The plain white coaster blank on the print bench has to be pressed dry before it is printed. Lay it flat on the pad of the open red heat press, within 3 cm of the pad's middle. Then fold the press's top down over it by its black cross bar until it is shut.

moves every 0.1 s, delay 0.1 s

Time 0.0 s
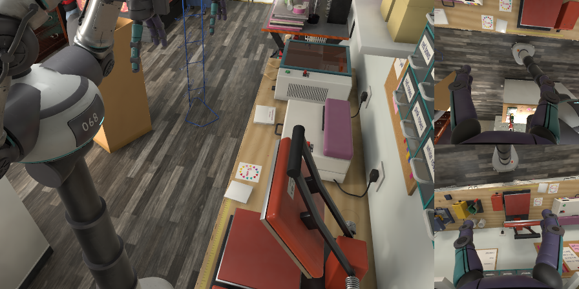C542 R471565376500600500526500597083t500450596i508549597m492549597e427547352 L499583454500600500474500403083t500550596i508451597m492451597e449546430

hold
R500501500 L500501500
R500504500e500505500 L500504500e500505500
R500509500e500510500 L500509500e500510500
R499513500e500514500 L499513500e500514500
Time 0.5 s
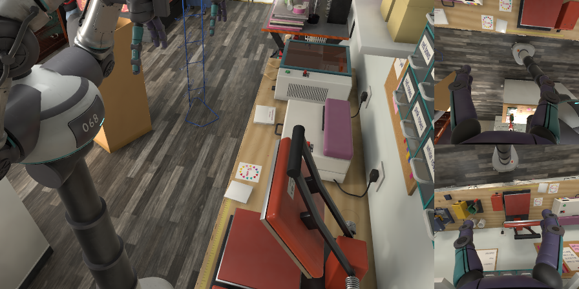C542 R471566376500600500526500596083t500450596i508549597m492549597e427547352 L499584454500600500474500403083t500550596i508451597m492451597e449547430

R499517500e500518500 L499517500e500518500
R499521500e499520500 L500521500e500521500
R500525500e498520498 L500524500e500521499
R500525500e498519497 L500525500e500520499
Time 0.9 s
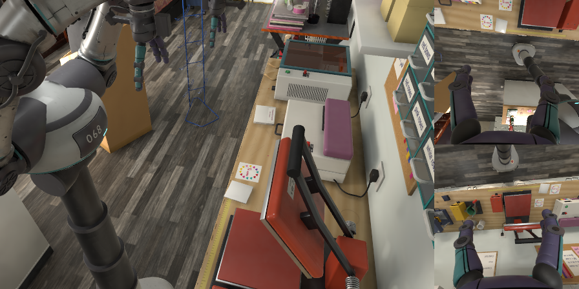C542 R471575376500600500526500597083t500450596i508549597m492549597e427555352 L499593454500600500474500403083t500550596i508451597m492451597e449554430

R500522500e499520498 L499522499e500520500
R499520500e500521500 L499520500e500520500
R499520500e500521500 L500520500e500521500
R499520500e500521500 L500521500e500521500
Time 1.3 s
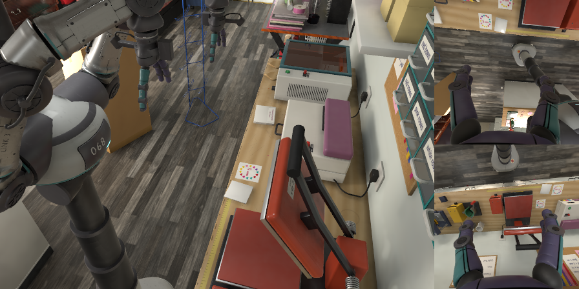C542 R471584376500600500526500596083t500450596i508549597m492549597e427563351 L499602454500600500474500403083t500550596i508451597m492451597e449563430

R500521500e500521500 L500521500e500521500
R500520500e500521500 L500520500e500521500
R500521500e500520500 L500520500e500521500
R500520500e500520500 L499520500e500520500
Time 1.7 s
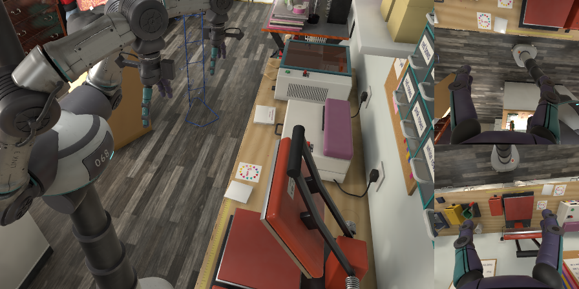C542 R471593376500600500526500596083t500450596i508549597m492549597e427572351 L499612454500600500474500403083t500550596i508451597m492451597e449572430

R499519500e500520500 L499519500e500520500
R499521500e499520499 L500520500e500520500
R500521500e500520500 L500520500e500520500
R500519500e500520501 L500519500e500520500
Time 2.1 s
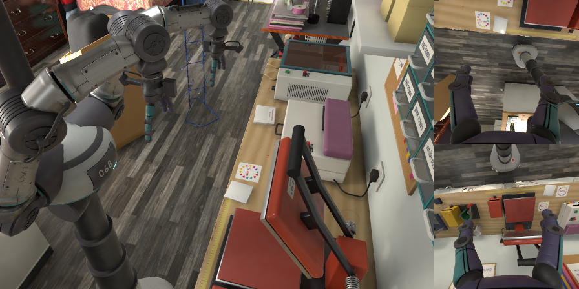C542 R471603376500600500526500597083t500450596i508549597m492549597e427581351 L499620454500600500474500403083t500550596i508451597m492451597e449581430

R500518500e500521501 L500518500e500520500
R499519499e500521500 L499520500e500520500
R499521500e500521500 L499521500e500521500
R500521500e500521500 L500521500e500521500
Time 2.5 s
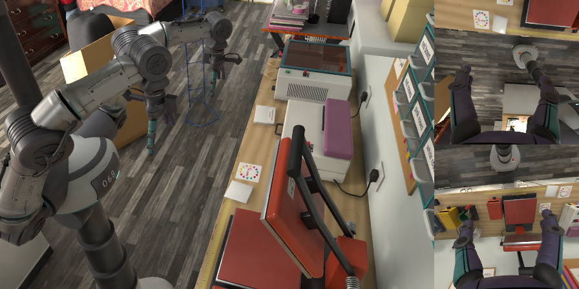C542 R471611376500600500526500596083t500450596i508549597m492549597e427590351 L499629454500600500474500403083t500550596i508451597m492451597e449589430

R500520500e500521500 L500520500e500521500
R500520500e500521500 L500520500e500521500
R499520500e500521500 L500520500e500521500
R499520500e500521500 L499521500e500521500
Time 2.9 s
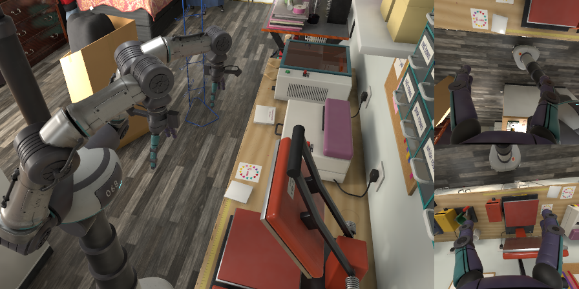C542 R471620376500600500526500596083t500450596i508549597m492549597e427599351 L499638454500600500474500403083t500550596i508451597m492451597e449598430

R500521500e500521500 L499521500e500521500
R500520500e500521500 L500520500e500521500
R500518500e501521501 L500517500e500521501
R500514500e502522504 L500514500e500520501
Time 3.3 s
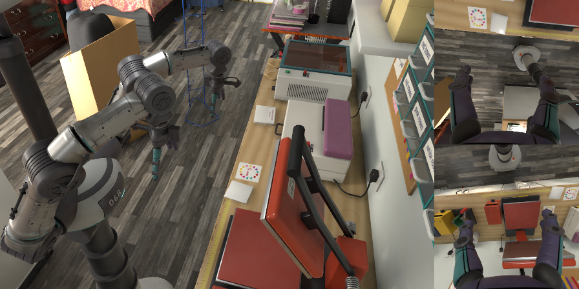C542 R471629376500600500526500596083t500450596i508549597m492549597e427608351 L499647454500600500474500403083t500550596i508451597m492451597e449607430

R500509500e502515503 L500509500e500514501
R500505500e500507501 L500505500e500506500
Re500501499
hold
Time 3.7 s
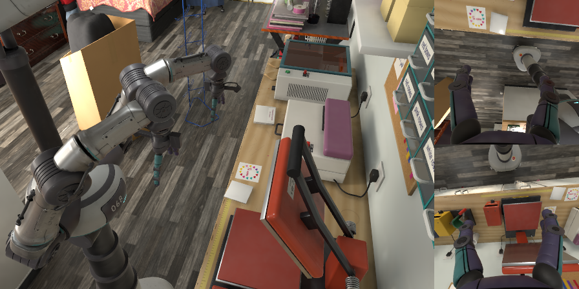C542 R471632376500600500526500597083t500450596i508549597m492549597e427614352 L499650454500600500474500403083t500550596i508451597m492451597e449614430

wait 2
R499500500 Lt500502499i500498499m500498499
Lt500509496i500491496m500491496
Lt500517489i500483489m500483489
Lt500519485i500480485m500480485
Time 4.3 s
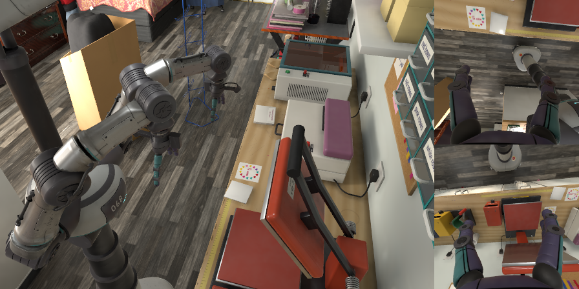C542 R471632376500600500526500596083t500450596i508549597m492549597e427614352 L499650454500600500474500403083t500553595i508448596m492448596e449613430

Lt500515487i500484487m500484487
hold
hold
hold
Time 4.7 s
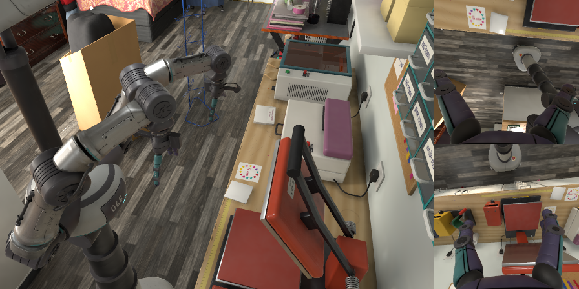C542 R471632376500600500526500596083t500450596i508549597m492549597e427614352 L499650454500600500474500403083t500572580i508428581m492428581e449613430

L500503500i500499499m500499499
R498500496 L506519503500501499500t500497503i500502502m500502502
R496500493 L512537506499502497500t500496504i500506505m500506505
R495500491e495497488 L515547507499502497500t500496504i500509507m500509507
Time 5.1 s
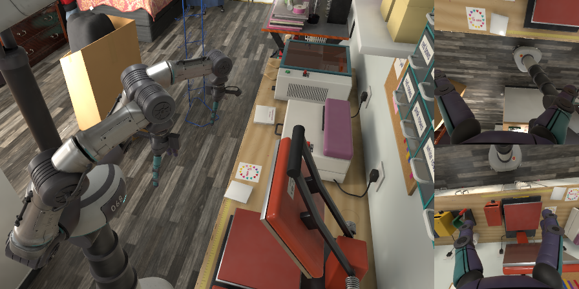C542 R470632375500600500526500596083t500450596i508549597m492549597e427614351 L501656455501600500473500404083t500571581i508429582m492429582e450614430

R494499491e496498486 L515548508500502497500t500497503i500504503m500504503
R495499491e497498487 L515548507500502497500t500497502i500503502m500503502
R495500491e496498488 L514548507499502497500
R495500491e496499488 L513548507499502496500t500498501
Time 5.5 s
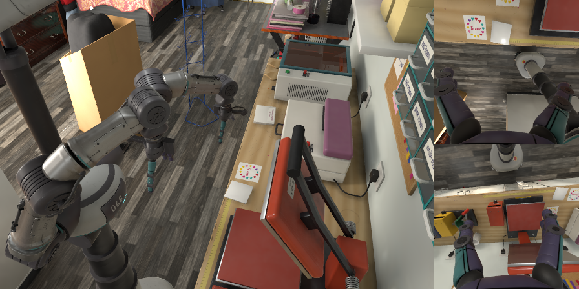C542 R468632371500600500526500596083t500450596i508549597m492549597e425613346 L508677458505600499470500405083t500567584i508436587m492436587e457618433

R495500491e497500488 L512548507499502496500t500500501i500500499m500500499
R494500491e497500488 L512548506499502497500t500494505i500505503m500505503
R494500491e497500489 L511549505500502497500t500499501i500501500m500501500
R495499492e497500489 L509549504500502496500t500501499
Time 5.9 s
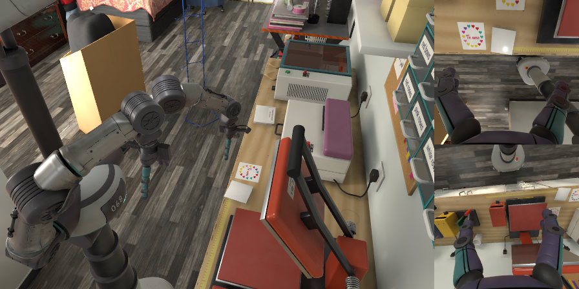C542 R466632367500600500526500596083t500450596i508549597m492549597e423613340 L513698461510599497467500406083t500564587i508438588m492438588e466626438

R495500491e497500489 L508549504499502496500t500501498
R495500491e496500490 L507550504499502497500t500499501i500502502m500502502
R495500491 L506550503499502497500t500492506i500507505m500507505
R494499491 L504550502499502497500t500499501i500499500m500499500
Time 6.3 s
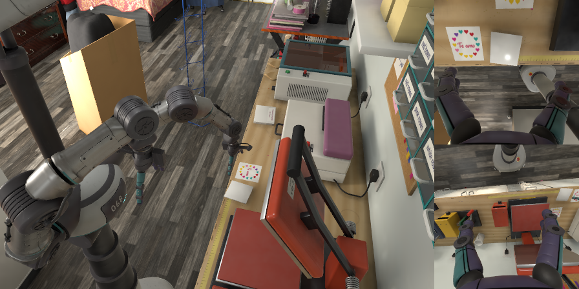C542 R464632363500600500526500597083t500450596i508549597m492549597e422613336 L517720462514599496464501407083t500564587i508439589m492439589e474638444

R494499491 L503548502499502497500i500497498m500497498
R495500491 L502539502500502496500
R495500492 L501528501500502496500
R497500495 L500515500
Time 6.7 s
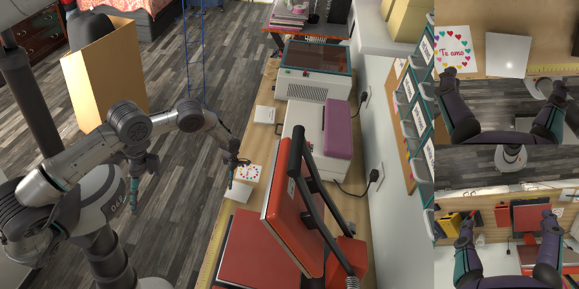C542 R462632359500600500526500597083t500450596i508549597m492549597e419612332 L518738463519598494462502408083t500563587i508438588m492438588e478652450

hold
hold
L500499500
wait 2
L501513499t500498501i500501501m500501501
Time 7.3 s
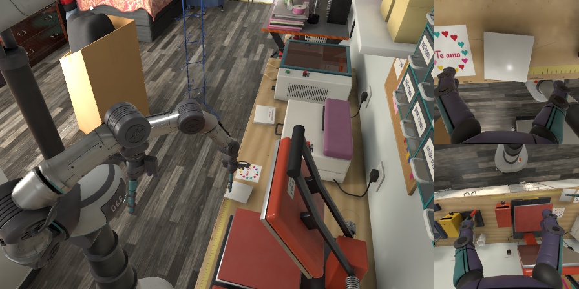C542 R461632359500600500526500596083t500450596i508549597m492549597e419612331 L518741463520598494461502408083t500563587i508437588m492437588e478655451

L502526499t500495504i500504503m500504503
L502531499t500499501i500501501m500501501
L502530499t500499501i500501501m500501501
L501523500i500501501m500501501
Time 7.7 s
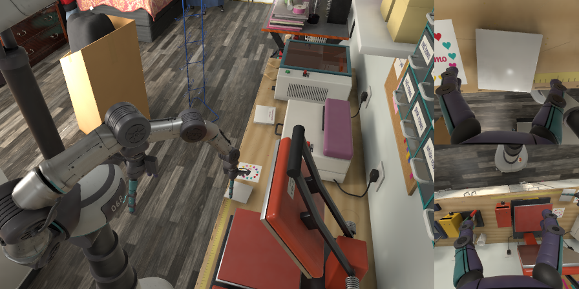C542 R461632359500600500526500596083t500450596i508549597m492549597e419612331 L519751463520598494461502408083t500561589i508439590m492439590e479664451

L501514500
L500507500
hold
hold
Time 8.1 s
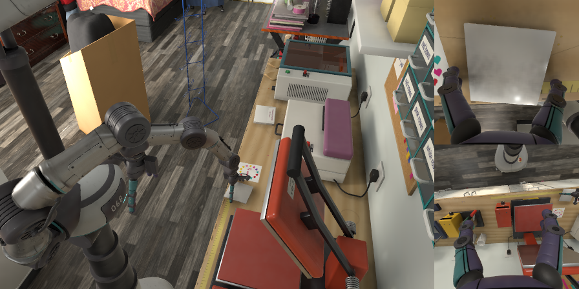C542 R461632359500600500526500596083t500450596i508549597m492549597e419612331 L519757463520598494461502408083t500561589i508440590m492440590e479671451

Lt500498502i500503502m500503502
Lt500495504i500506504m500506504
Lt500494504i500507504m500507504
Lt500492505i500507504m500507504
Lt500490504i500507503m500507503
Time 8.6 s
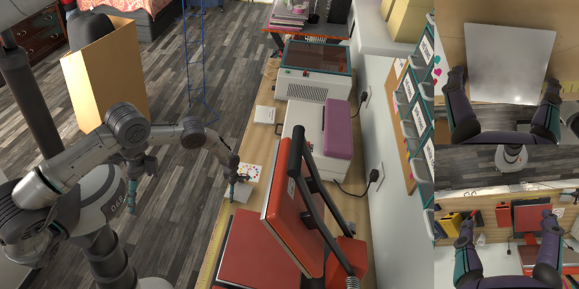C542 R461632359500600500526500596083t500450596i508549597m492549597e419612331 L519757463520598494461502408083t500558592i508445594m492444593e479671451

L500500500t500490503i500506502
Lt500491502i500505501m500506502
Lt500499501i500499500
L500501500500500500500t500500501i500503502m500499500
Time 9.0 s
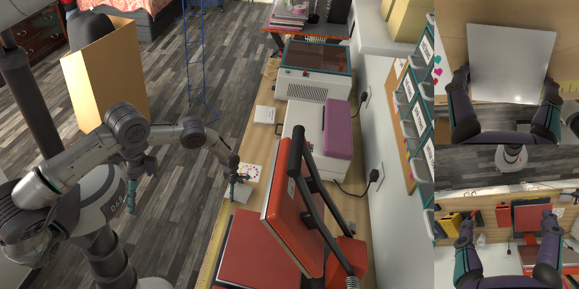C542 R461632359500600500526500596083t500450596i508549597m492549597e419612331 L520756463520598494461502408083t500553594i508450596m492449595e479671451

Lt500495502i500508503m500502501
L498501500500499500500t500492503i500510503m500505502
L489501503500496500500i500508502
L479501505500493500500t500490504i500509501m500508503
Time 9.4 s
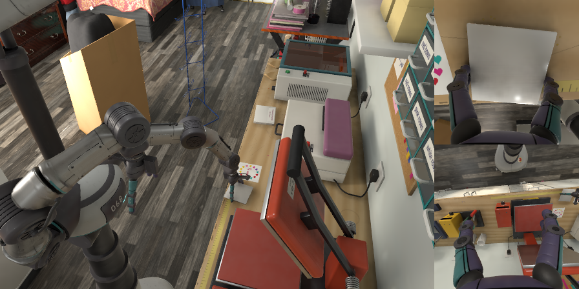C542 R461632359500600500526500596083t500450596i508549597m492549597e419612331 L519756463520598494462502408083t500553594i508451596m492449595e479671451

L477501505500491500500i500509502m500507503
L481501503500491500500t500493503i500507502m500505502
L488500502t500498501i500502501m500501501
L495499501500498501500t500501500i500499501m500499500
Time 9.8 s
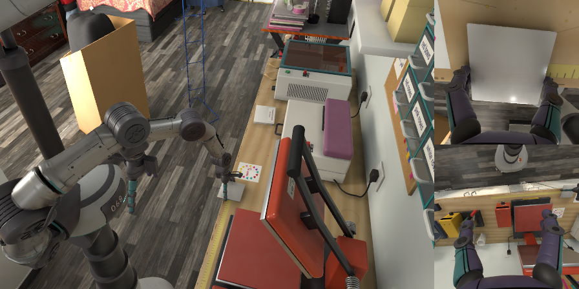C542 R461632359500600500526500596083t500450596i508549597m492549597e419612331 L511756464521598496472502404083t500553594i508451596m492450596e478665456

L499498501t500502499i500499500m500498499
L500497500i500499500
Lt500502499i500498500m500498499
Lt500502498i500496498m500497498
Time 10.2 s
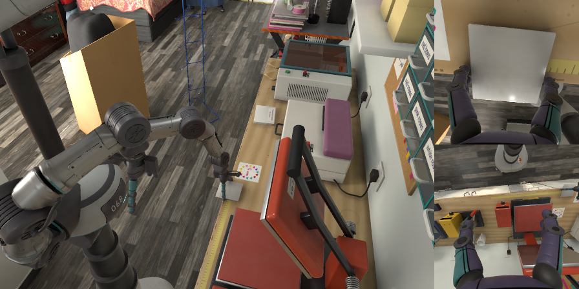C542 R461632359500600500526500597083t500450596i508549597m492549597e419612331 L510756465520598497474502403083t500555593i508450596m492448595e478664456

Lt500504497i500494496m500494496
Lt500506495i500492494m500492494
Lm500494496
Lt500503498
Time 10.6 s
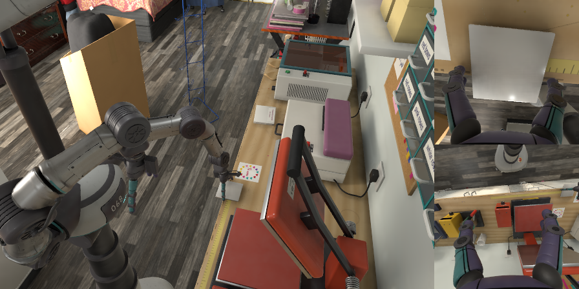C542 R461632359500600500526500596083t500450596i508549597m492549597e419612331 L510756465520598497474502403083t500559591i508444593m492443592e478664456

L497498501500500499500t500501500i500499500m500499500
L482491507498500493500t500499501i500502501m500501501
L468485510498501488500t500492505i500508505m500508504
L473489505503508485500t500498502i500503502m500503502
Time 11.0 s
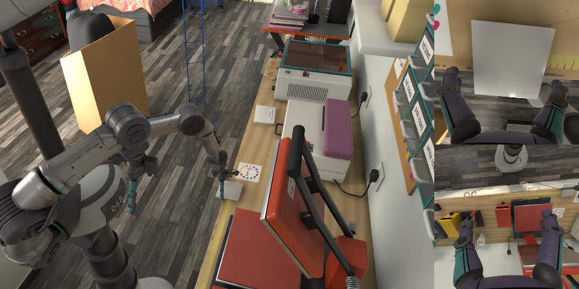C542 R461632358500600500526500597083t500450596i508549597m492549597e419612331 L507754466524597496474502403083t500561589i508440590m492440590e475661463

L486495501510516485500t500496503i500504503m500505503
L493498500515518485500t500495503i500505503m500506504
L493500501516518485500t500491505i500509504m500509504
L492500502515518486500t500489504i500511503m500511503
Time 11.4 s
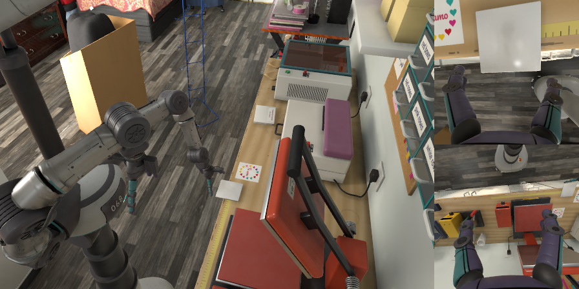C542 R461632359500600500526500596083t500450596i508549597m492549597e419612331 L500751467545590500459521411083t500556593i508446594m492446594e461662482

L492500502515518486500t500489502i500511502m500511502
L493500501515519485500t500491500i500510500m500510500
L493500501515519485500i500510500m500510500
L492500501515518486500t500496500i500511500m500511500
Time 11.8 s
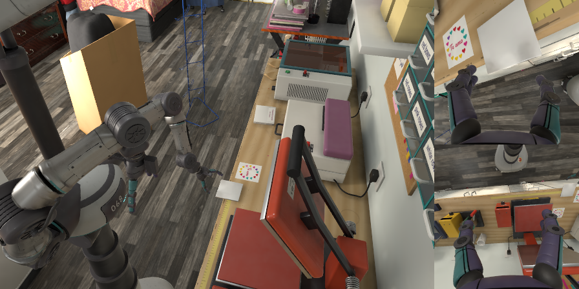C542 R461632359500600500526500597083t500450596i508549597m492549597e419612331 L497751468564577505445549433073t500543596i508459597m492459597e455668486

L493501501516518486500t500494500i500511500m500511500
L496502500516519485500t500492500i500511500m500512500
L499504499515519485500t500492500i500510500m500510500
L502505498515518486500t500492500i500505500m500505500
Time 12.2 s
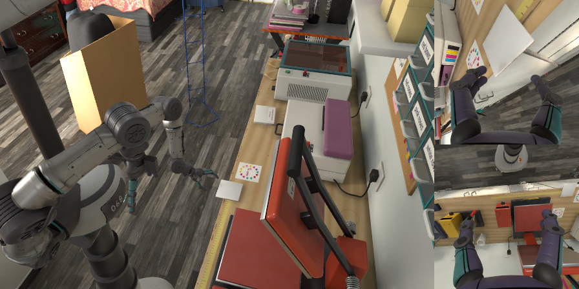C542 R461632359500600500526500596083t500450596i508549597m492549597e419612331 L494751469580561501444574463054t500536596i508471597m492472597e455672486

L504504498515518486500t500492500i500504500m500504500
L505504498515518485500t500491500m500502500
L504504498514517486500t500492499i500509498m500509498
L502502498509511492500t500476492i500521493m500521493
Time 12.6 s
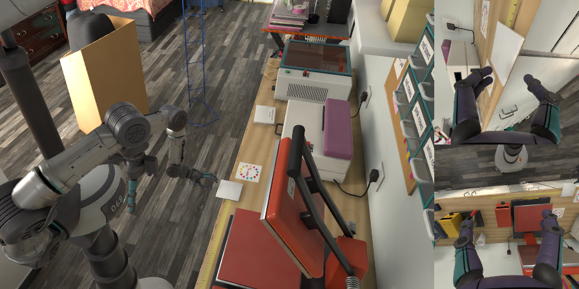C542 R461632359500600500526500596083t500450596i508549597m492549597e419612331 L496753468590543489457590496038t500527596i508477597m492478597e460679480

Lt500499500i500499500m500499500
Lt500504501
hold
hold
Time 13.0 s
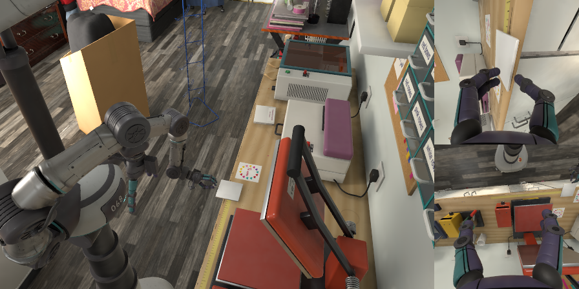C542 R461632359500600500526500596083t500450596i508549597m492549597e419612331 L496753467591537483463593507023t500518595i508484596m492484596e461682479

L503506500499500492500t500500501i500499500m500499500
L507513500497500484500t500498500i500502500m500502500
L511513498496500482500t500495500i500505500m500505500
L514508497497500482500t500495500
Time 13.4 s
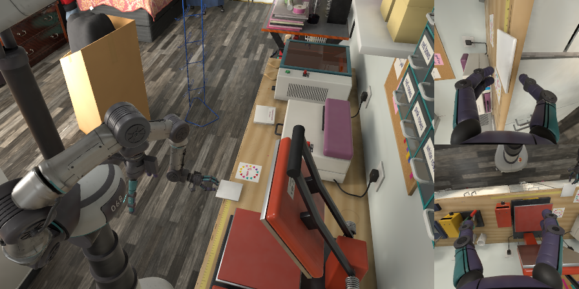C542 R461632359500600500526500596083t500450596i508549597m492549597e419612331 L498756467595526483474596505031t500521596i508479597m492480596e461689475

L513504497497500482500t500495500i500505500m500505500
L510502498497500483500t500495500i500505500m500504500
L505501499498500489500t500495500i500505500m500504500
Lt500495498i500503499m500503499
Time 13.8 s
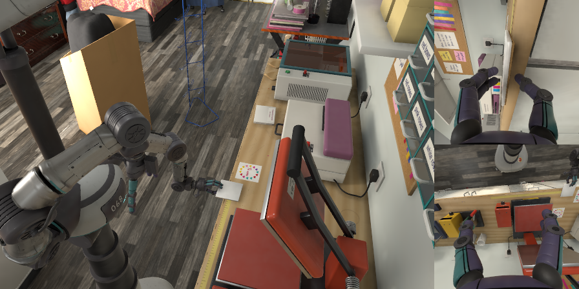C542 R461632359500600500526500597083t500450596i508549597m492549597e419612331 L504758466598500482500600500019t500515596i508485597m492485596e458703467

Lt500485493i500511496m500512496
Lt500498500i500502500m500502500
Lt500499502i500502501m500502501
Lt500496499i500503499m500503499
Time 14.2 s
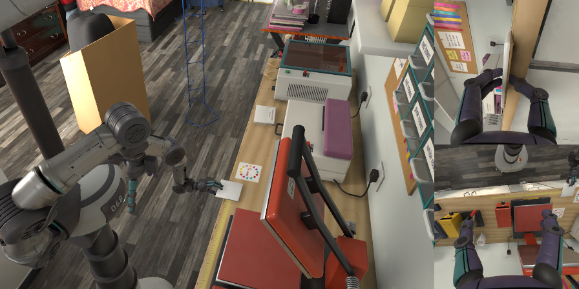C542 R461632359500600500526500597083t500450596i508549597m492549597e419612331 L504758466598496482504600499005t500507594i508491595m492491595e457704466

Lt500479486i500517491m500517491
Lt500470471i500527482m500527482
Lt500471470i500527481m500527481
L500499500t500472472m500526482
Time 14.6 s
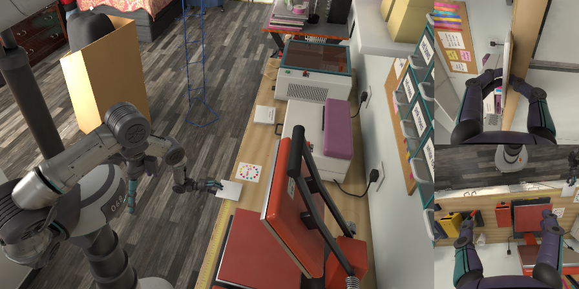C542 R461632359500600500526500596083t500450596i508549597m492549597e419612331 L504758466598496482504600500001t500505594i508493595m492493595e457704466

L500494500499500498500t500473473i500526482
L501486499499500496500
L506470498t500473474
L510455496t500474475i500527480m500527480
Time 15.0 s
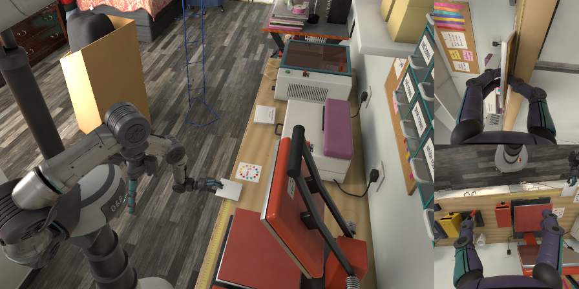C542 R461632359500600500526500596083t500450596i508549597m492549597e419612331 L504755466598493482506600499000t500504592i508492595m492492595e458703467

L513448491t500476478i500529479m500529479e511449526
L514449485e503453523
L515453477e500461516
L515458470500500499500e501471508
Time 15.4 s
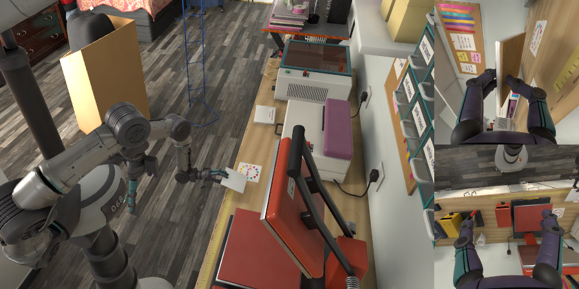C542 R461632359500600500526500597083t500450596i508549597m492549597e419613331 L509735462598493482507600499000t500503591i508492596m492492596e463683477

L512467461t500476480i500529478m500529478e505480500
L508477453
L503487448
L499495446
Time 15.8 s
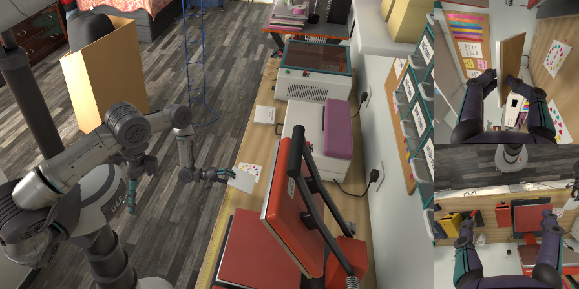C542 R461632359500600500526500596083t500450596i508549597m492549597e419613331 L514720446598492482508600499000t500503592i508492596m492492596e465674477

L495501446
L492505446500501499500
L489507447
L486507447t500476481i500529477m500529477
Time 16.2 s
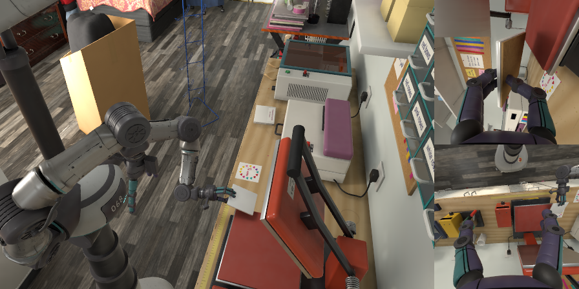C542 R461632359500600500526500596083t500450596i508549597m492549597e419613331 L513720423598492482508600499000t500503592i508492596m492492596e474678462

L484507448
L483507450e501521461
L485506457e497520467
L488505468
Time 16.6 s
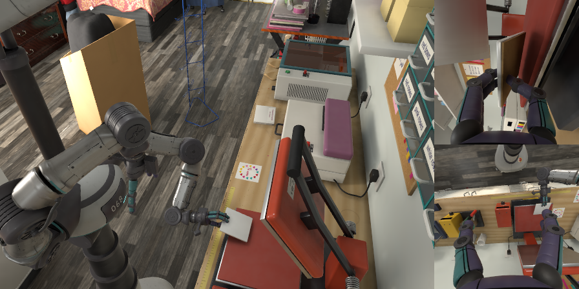C542 R461632359500600500526500597083t500450596i508549597m492549597e419613331 L506723400598491482509600499000t500503592i508492596m492492596e477687445

L493502482
L497500494
hold
hold
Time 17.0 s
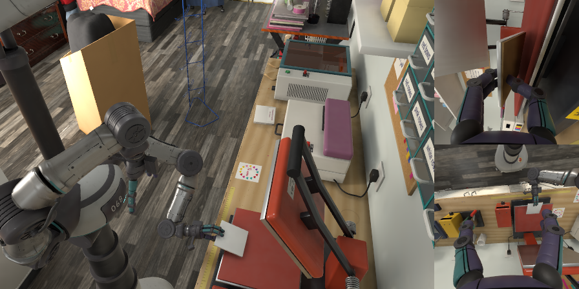C542 R461632359500600500526500596083t500450596i508549597m492549597e419612331 L503725391598491482509600499000t500503592i508492596m492492596e476691437

L500508500
L500515500t500476482i500529476m500529476
L500515500
L500510500t500480487i500523484m500523484
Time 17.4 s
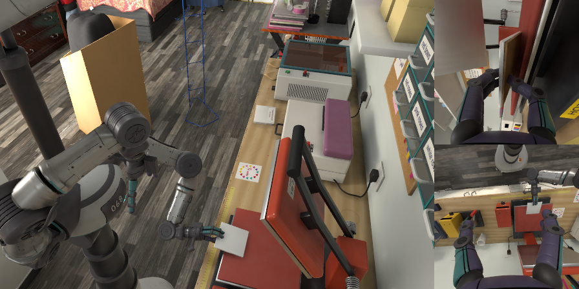C542 R461632359500600500526500596083t500450596i508549597m492549597e419612331 L503728391598491482509600499000t500504593i508493596m492493596e475693436

L500505500t500491495i500508496m500508496
Lt500498499i500499501m500498501
Lt500499499i500498501
Lt500499498i500499500m500498500
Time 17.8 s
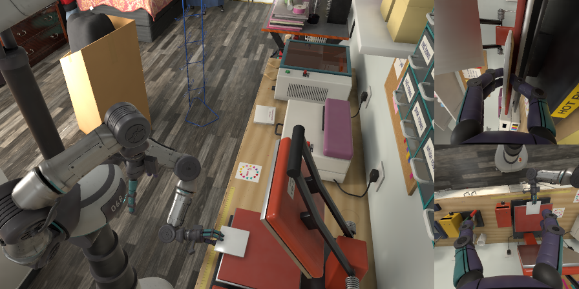C542 R461632359500600500526500596083t500450596i508549597m492549597e419612331 L503731391598491482509600499003t500507595i508493596m492493596e474695436

Li500499500
Lt500501499i500497500m500497500
hold
hold
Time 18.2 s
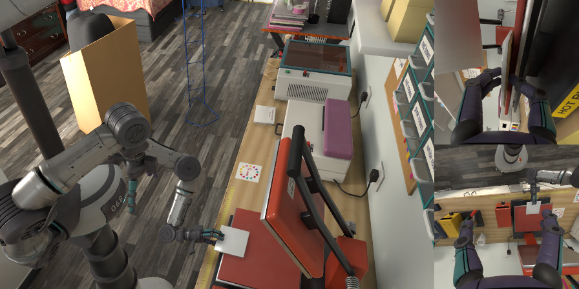C542 R461632359500600500526500596083t500450596i508549597m492549597e419612331 L503731391598491482509600499007t500508593i508489596m492489596e474695436

hold
L498500501500500501500
L488499504501500507500t500506501i500495500m500495500
L479499506503501513500t500512502i500491500m500491500
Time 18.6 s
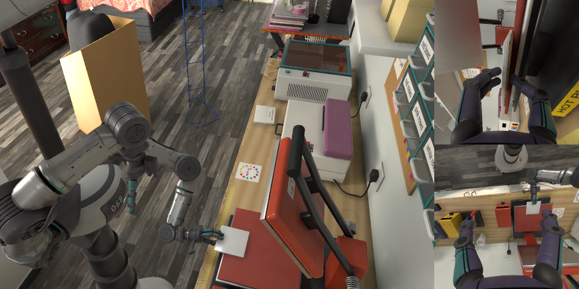C542 R461632359500600500526500596083t500450596i508549597m492549597e419612331 L502731392598493482507600499009t500508593i508488596m492488596e474694436

L482501505504502516500t500515502i500488500m500488500
L490503503504503518500t500516501i500487500m500487500
L494504502504502519500t500514501i500488500m500488500
L494505502504502519500
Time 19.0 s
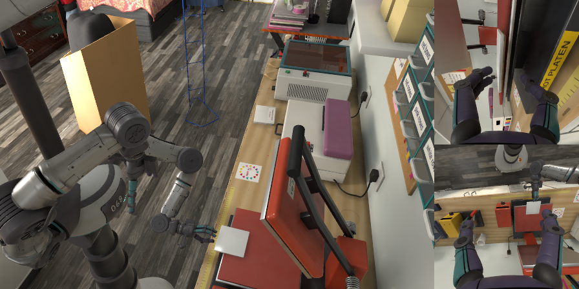C542 R461632359500600500526500596083t500450596i508549597m492549597e419612331 L496732394596519479482598505039t500525596i508475597m492475596e476691440

L494505501504502518500
L494504501504502518500
L495504502504502519500e502489512
L497504501504502518500e501491511
